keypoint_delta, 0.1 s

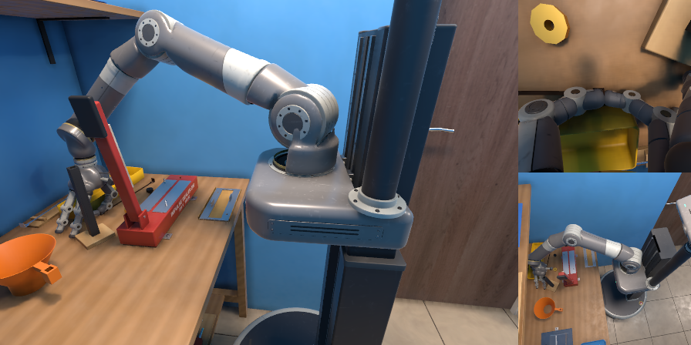R -541 504 753, -2 100 -5, -37 -5 -93, 0, tips 0 -12 157, 30 110 169, 0 7 159, -30 110 169. Base. Camera 511, 0 43 90, 100 1 0

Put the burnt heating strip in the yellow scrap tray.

R500494500500500500500500500t500509495i500494504m500485491r500496502 B500500500
